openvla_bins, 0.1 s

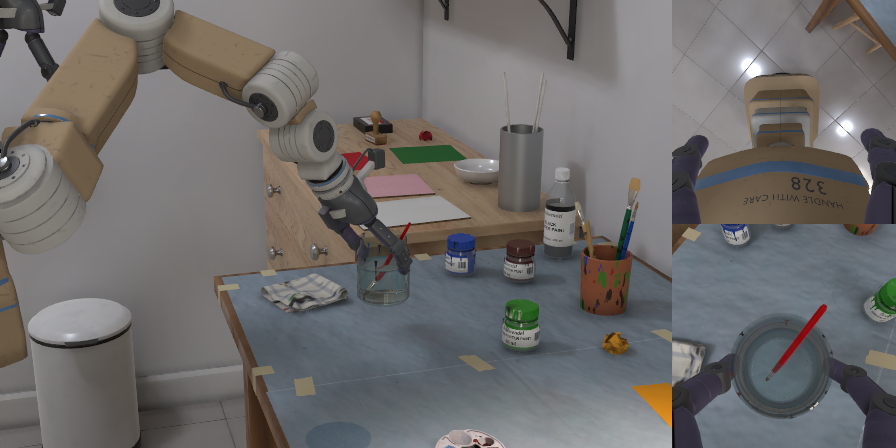R 65 48 1425, 45 67 59, 63 23 -74, 66, tips 0 -44 146, 0 39 147. L -430 -169 1407, 1 95 31, 86 15 -48, 126, tips 0 75 146, 0 -74 147. Camera 1359, -1 -95 -31

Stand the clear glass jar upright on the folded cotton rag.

118 125 139 128 115 124 104 128 128 128 128 128 128 128 128 128 128 128 128 255 128 128 128 128 128 128
